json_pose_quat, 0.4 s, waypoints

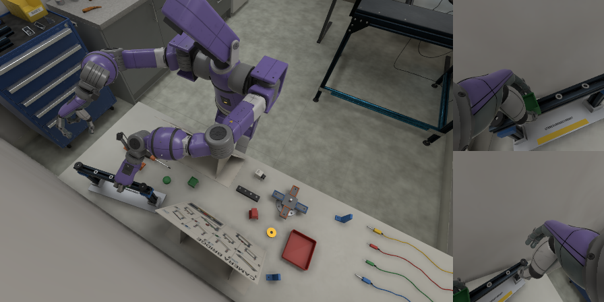R 576 -301 402, 33 15 -93, 73 -67 15, 54, tips 15 12 124, 24 81 125, 6 82 125, -10 40 66. L 608 -150 212, 7 -32 -94, -98 -21 0, 35, tips 15 -22 124, 24 -72 125, 6 -73 125, -10 -43 56. Base. Camera 725 393 1063, -45 -25 -85, -50 87 1
{"right": {"position": [0.576, -0.301, 0.402], "rotation": [0.001, 0.895, 0.407, 0.183], "gripper": 0.054, "thumb": [0.015, 0.012, 0.124], "index": [0.024, 0.081, 0.125], "middle": [0.006, 0.082, 0.125], "ring": [-0.010, 0.040, 0.066]}, "left": {"position": [0.608, -0.150, 0.212], "rotation": [0.105, 0.767, -0.620, 0.129], "gripper": 0.035, "thumb": [0.015, -0.022, 0.124], "index": [0.024, -0.072, 0.125], "middle": [0.006, -0.073, 0.125], "ring": [-0.010, -0.043, 0.056]}, "base": [0.000, 0.000, 0.000]}

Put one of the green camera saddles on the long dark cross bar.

{"left": {"position": [0.608, -0.150, 0.200], "gripper": 0.021, "thumb": [0.017, -0.044, 0.118], "index": [0.022, -0.060, 0.122], "middle": [0.006, -0.062, 0.122]}}
